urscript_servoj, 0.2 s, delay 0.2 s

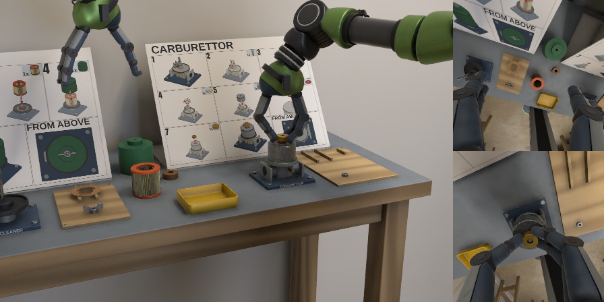R joints -9 8 85 34 -71 121, 544 -93 98, -1 0 -100, -45 -89 1, 14, tips 0 -16 144, 12 13 144, -12 17 146. L joints 6 43 55 40 -98 88, 716 221 238, 4 0 -100, 0 -100 0, 126, tips 0 75 145, 12 -74 147, -12 -74 147. Torso joints 826. Base. Camera -308 627 423, 79 -54 -31, -57 -82 -1
servoj([-0.1484, 0.1431, 1.4839, 0.5874, -1.2416, 2.1067]) # right
rq_move(228) # right
set_thumb([0.000, -0.016, 0.144]) # right
set_index([0.012, 0.013, 0.144]) # right
set_middle([-0.012, 0.017, 0.146]) # right
servoj([0.1125, 0.7453, 0.9527, 0.7059, -1.7072, 1.5403]) # left
rq_move(0) # left
set_thumb([0.000, 0.075, 0.145]) # left
set_index([0.012, -0.074, 0.147]) # left
set_middle([-0.012, -0.074, 0.147]) # left
set_torso([0.826])
set_base([0.000, 0.000, 0.0000])

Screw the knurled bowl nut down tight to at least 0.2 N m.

servoj([-0.1840, 0.0978, 1.5417, 0.4356, -1.0865, 2.4326]) # right
rq_move(254) # right
set_thumb([0.000, 0.013, 0.128]) # right
set_index([0.012, -0.004, 0.137]) # right
set_middle([-0.012, -0.009, 0.135]) # right
servoj([0.1134, 0.7411, 0.9615, 0.7066, -1.7106, 1.5420]) # left
set_base([0.000, 0.000, 0.0003])
